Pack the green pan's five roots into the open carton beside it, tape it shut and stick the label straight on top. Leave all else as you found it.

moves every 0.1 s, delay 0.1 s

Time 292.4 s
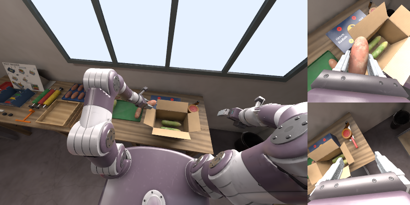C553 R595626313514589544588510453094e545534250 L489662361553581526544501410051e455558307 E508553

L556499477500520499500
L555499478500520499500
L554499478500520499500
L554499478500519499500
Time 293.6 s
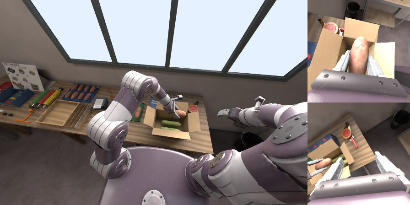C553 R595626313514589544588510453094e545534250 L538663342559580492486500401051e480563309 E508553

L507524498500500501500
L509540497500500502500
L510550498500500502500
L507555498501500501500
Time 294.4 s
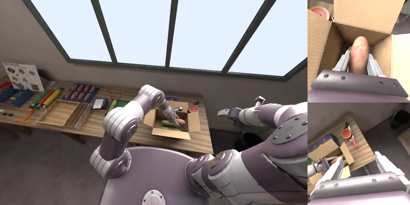C553 R595626313514589544588510453094e545534250 L543696341557582491486499401051e490589317 E508553

L498528499
L498520499
L498517499500500500511
L499510499
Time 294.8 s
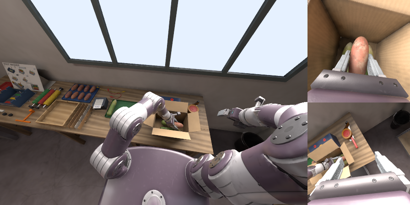C553 R595626313513589544588510453094e545534250 L543710341556582492486500401051e491601319 E508553

hold
hold
hold
hold
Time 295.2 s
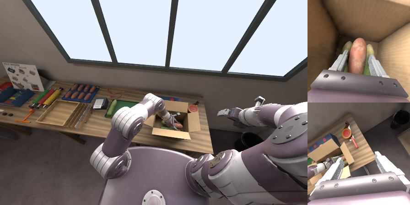C553 R595626313513589544588510453094e545534250 L543712341557582491486499401062e492604320 E508553

L499491499
L498478499
L497464500
L495457500
L493450500
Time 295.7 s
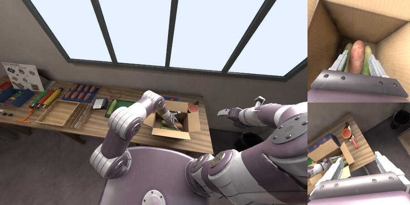C553 R595626313513589544588510453094e545534250 L543704341557582492486500401062e490596319 E508553

L491446500500500500500
L491445501500499500500
L488448502500498500500
L473460506500493501500
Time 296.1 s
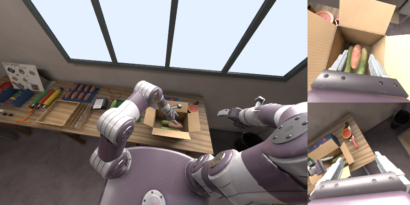C553 R595626313513589544588510453094e545534250 L540682342557582493487501401062e485577314 E508553

L457475511501488501500
L449485514502485501500
L446490515502484501503
L444492515502483501500
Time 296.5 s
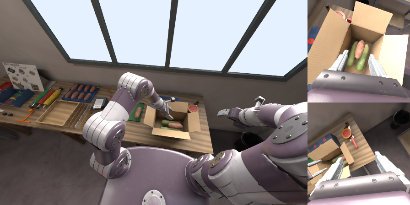C553 R595626313513589544588510453094e545534250 L525670346557582504503503400062e474565310 E508553

L444493515502483502500
L444493515502483502500
L444494515502483502500
L444496515502483501500
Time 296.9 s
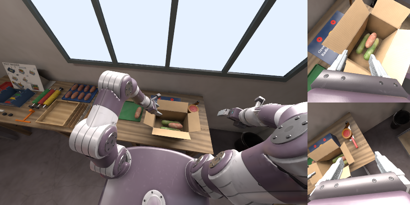C553 R595626313513589544588510453094e545534250 L502667353553583520527506404065e462560306 E508553

L443499514502483501500
L443501515502483502500
L444504515502483502503
L444509515502483502500
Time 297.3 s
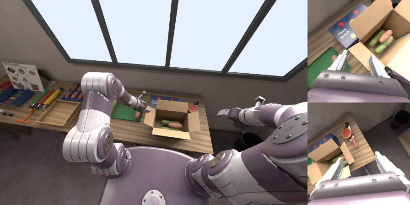C553 R595626313513589544588510453094e545534250 L478666359546582534549509413065e451559304 E508553

L445513514502484502500
L447518513502484502500
L448521513502484501500
L448523513502484501500
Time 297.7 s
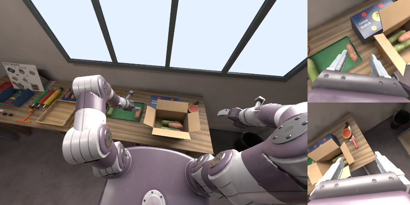C553 R595626313513589544588510453094e545534250 L455671366535582546568512427068e442564305 E508553

L448524512502484502500
L448524512502484502500
L448524512502484502500
L448524512502484502500
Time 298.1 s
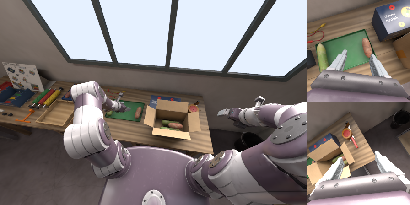C553 R595626313513589544588510453094e545534250 L434682371523581554582514445068e433575309 E508553

L448524512502484502500
L448524512502484502500
L448524512503485502500
L449524511503485502500
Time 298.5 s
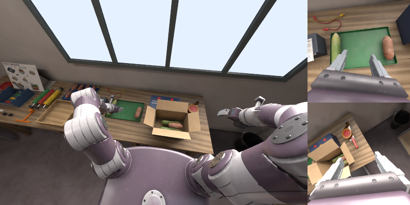C553 R595626313513589544588510453094e546534250 L412692377509580560592516464068e424587311 E508553

L451523510502485501500
L460519508502487501500
L472512506502491501500
L485505502501495502500
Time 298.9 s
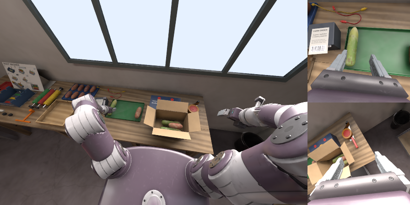C553 R596626313514589544588510453094e546534250 L393702381497578563597517484068e417599313 E508553

L494501500
hold
hold
hold
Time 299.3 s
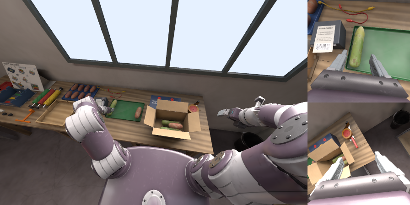C553 R595626313514589544588510453094e546534250 L389704382493577563597519488068e415602314 E508553

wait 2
L501498500
hold
L501499499
hold
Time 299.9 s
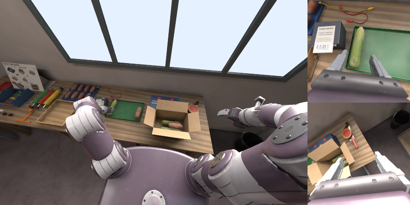C553 R595626313514589544588510453094e546534250 L389704382493577563597519488068e416602314 E508553

hold
L499506504
L497514510500501500497
L496520515
L495522517500501500500
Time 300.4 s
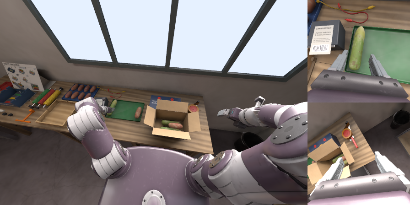C553 R595626313514589544588510453094e546534250 L388708385493577563597519487065e415605316 E508553

L497521515500501500500
L498517513
L499515512
L499514511
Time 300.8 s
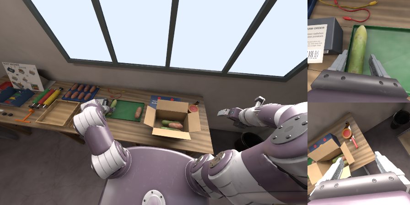C553 R595626313514589544588510453094e546534250 L387717392494578563597519486065e413615320 E508553

L499513511
L499512510500500500460
L499506506500500500460
L500501501501500500460
